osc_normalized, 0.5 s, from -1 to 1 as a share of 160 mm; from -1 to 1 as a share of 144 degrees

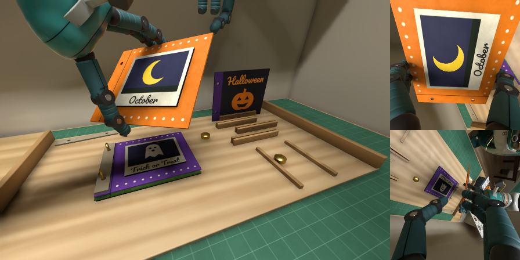R 513 -170 281, -37 50 -78, -57 54 62, 26, tips 0 -22 145, 12 21 146, -12 21 146. L 474 -32 182, 39 -52 -76, -63 45 -63, 126, tips 0 84 140, 12 -85 140, -12 -85 140. Base. Head -19 30. Camera 194 -29 246, 82 -28 -50, -32 -95 0

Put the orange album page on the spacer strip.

[0.284, -0.563, -0.228, -0.054, -0.125, 0.129, 0.59, 0.000, 0.000, 0.000, 0.000, 0.000, 0.000, 0.000, 0.000, 0.000, 0.041, -0.078, -0.407, 0.063, 0.144, 0.127, -1.00, 0.000, 0.010, -0.005, 0.000, 0.009, 0.001, 0.000, 0.000, 0.000, 0.000, 0.000, 0.000, 0.000, 0.000]
